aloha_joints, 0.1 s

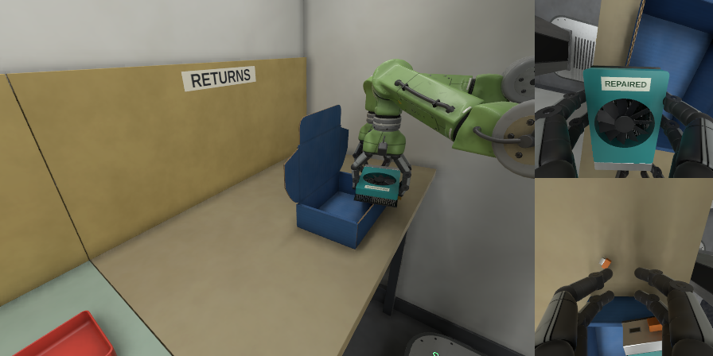R joints -5 -23 54 64 141 117 -36, 438 -170 874, 0 -1 -100, -100 -4 0, 29, tips 18 -22 147, 18 23 146, -18 23 147, -18 -23 147. L joints -35 -13 30 88 130 134 -2, 366 -4 899, 0 0 -100, 98 21 0, 89, tips 18 54 147, 18 -51 147, -18 -51 146, -18 54 147. Torso joints 831. Base. Camera 196 630 1207, 60 -69 -41, -77 -63 -7
[-0.619, -0.231, 0.530, 1.543, 2.274, 2.334, -0.030, 0.71, 0.018, 0.054, 0.147, 0.018, -0.051, 0.147, -0.018, -0.051, 0.146, -0.018, 0.054, 0.147, -0.082, -0.401, 0.939, 1.117, 2.455, 2.036, -0.636, 0.23, 0.018, -0.022, 0.147, 0.018, 0.023, 0.146, -0.018, 0.023, 0.147, -0.018, -0.023, 0.147, 0.831, 0.000, 0.000, 0.000]

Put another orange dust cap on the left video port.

[-0.622, -0.231, 0.532, 1.542, 2.268, 2.336, -0.030, 0.59, 0.018, 0.021, 0.144, 0.018, -0.003, 0.137, -0.018, -0.002, 0.135, -0.018, 0.003, 0.137, -0.081, -0.382, 0.955, 1.052, 2.477, 1.992, -1.038, 0.23, 0.018, -0.023, 0.147, 0.018, 0.023, 0.146, -0.018, 0.023, 0.147, -0.018, -0.023, 0.147, 0.831, 0.000, 0.000, 0.000]
